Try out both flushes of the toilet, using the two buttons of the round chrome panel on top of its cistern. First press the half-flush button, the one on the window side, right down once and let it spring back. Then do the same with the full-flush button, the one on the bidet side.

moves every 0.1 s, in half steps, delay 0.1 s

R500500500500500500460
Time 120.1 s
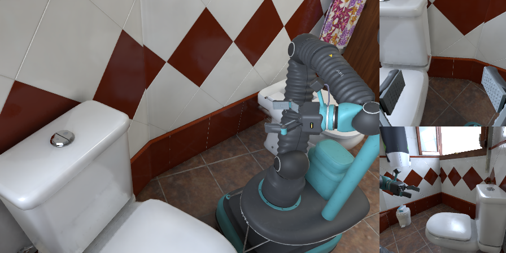C540 R559616400413531539540498592096e602601474

R482496498500498498460
R456490495499496494460
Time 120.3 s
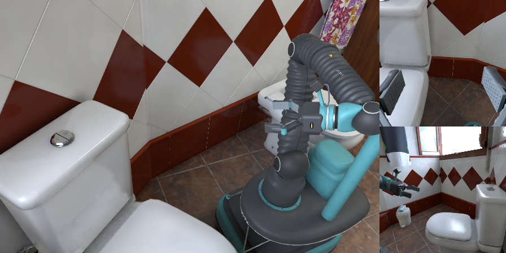C540 R557616400413531538540498592096e603601474

R428484493497494492500
R408480491497490490500
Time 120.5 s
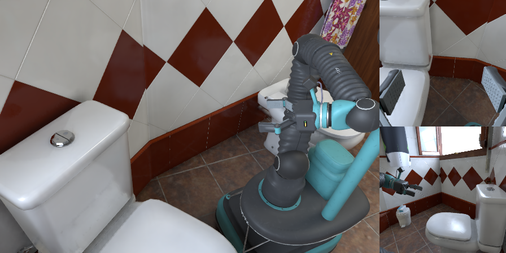C540 R550615399414535537539497592093e610601473

R397478487495488489460
R393478487495488487460
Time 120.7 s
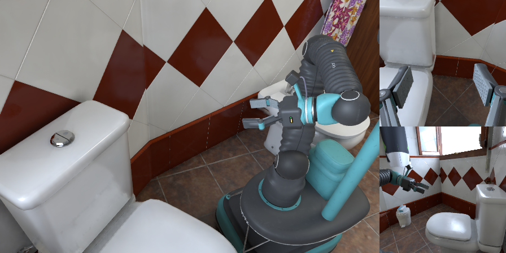C540 R539612398414539534535496594058e618600470

R391480487495488487460
R391482489495486489462
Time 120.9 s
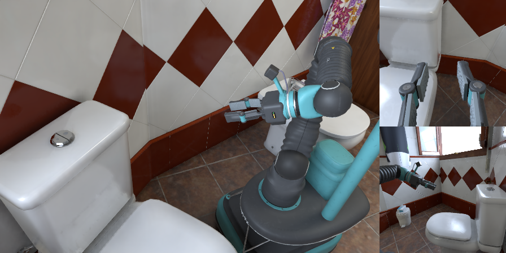C540 R527610396416544530532496595026e623598462

R389482488495486489500
R389484488495488489500
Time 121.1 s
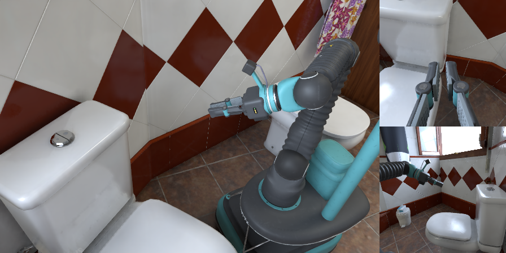C540 R512608395417550525526496596000e625596454

R387486486497488490500
R387488488497488488500
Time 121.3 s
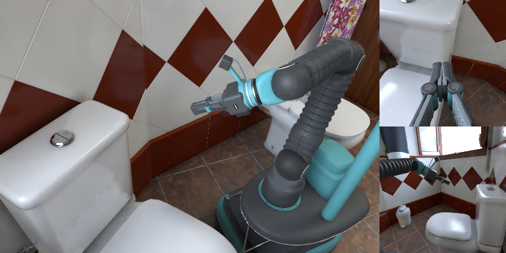C540 R500607393419554521522496597000e621594445

R387492488495488487500
R387494488495488489500
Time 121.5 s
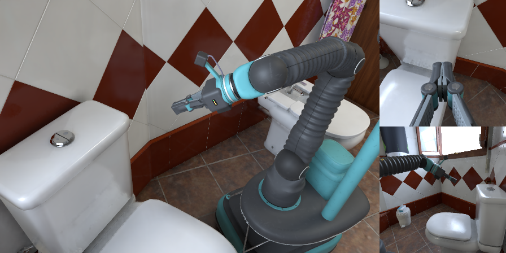C540 R488606392421559517518496598000e615592437

R386496490495488489500
R386498490497488488500
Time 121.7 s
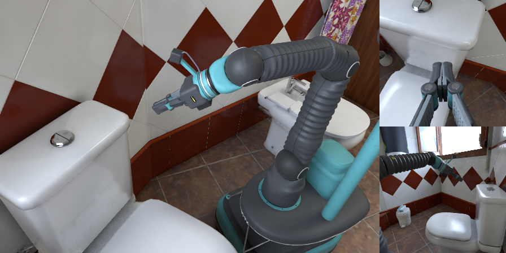C540 R479606391423562514515497599000e606592431

R386502490497488488500
R385506488495490489500
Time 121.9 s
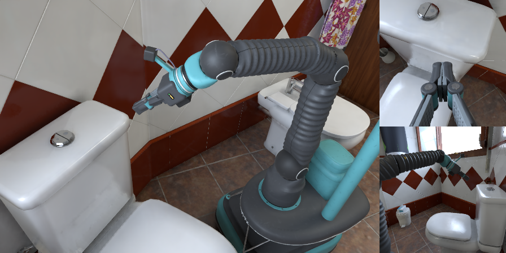C540 R464606390426567509510498599000e595592425

R386508490495490489500
R386512492497490488500
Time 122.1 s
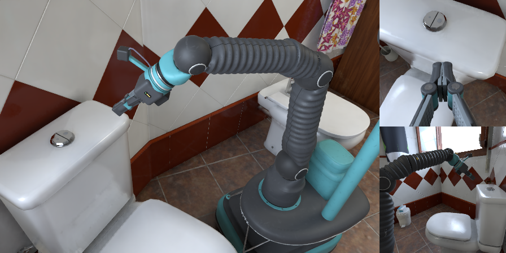C540 R455607389428570506507499600000e582595421

R400514494497490490500
R422514493497492494500
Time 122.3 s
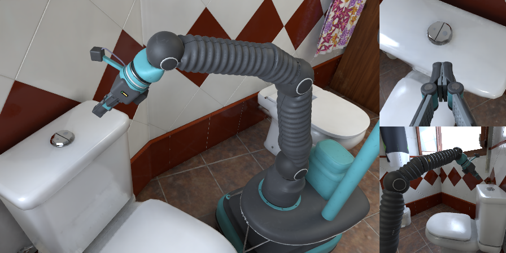C540 R444609388432573503503499600000e569599417

R452506496498494498500
R478504497
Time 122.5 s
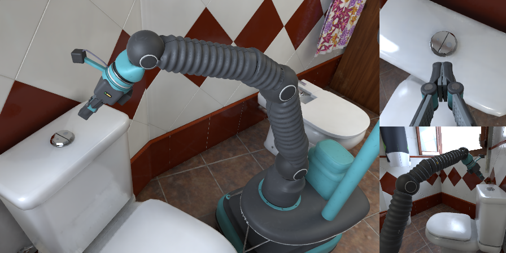C540 R438610388433574501501500600000e562602416

R496500502500500500500
hold
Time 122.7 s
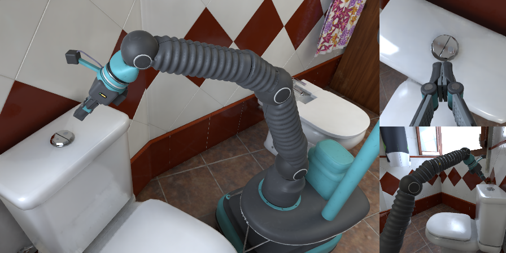C540 R438610388433574501501500600000e562602416

hold
R478512497
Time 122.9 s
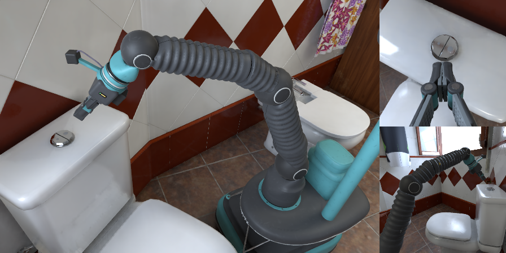C540 R437610388433574501501500600000e561603416

R453524492
R433536490
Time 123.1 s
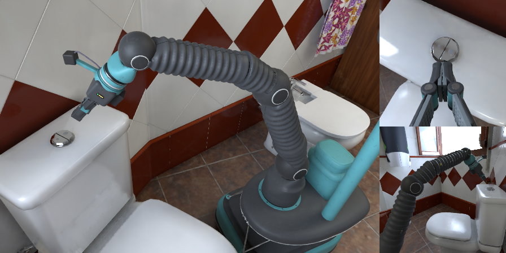C540 R433612387433574501501500600000e557605414

R429534491
R436538492
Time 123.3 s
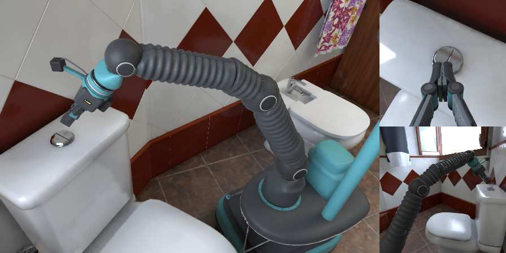C540 R425616386433575501501500600000e549610412

R452538494
R472534497
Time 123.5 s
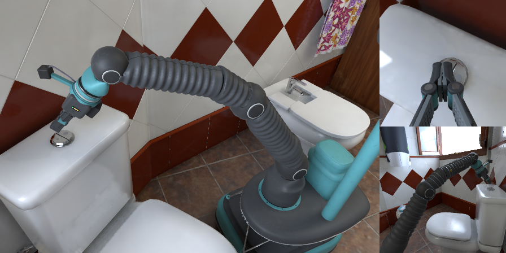C540 R420620385433575501501500600000e544614411

R486532498
R496530500
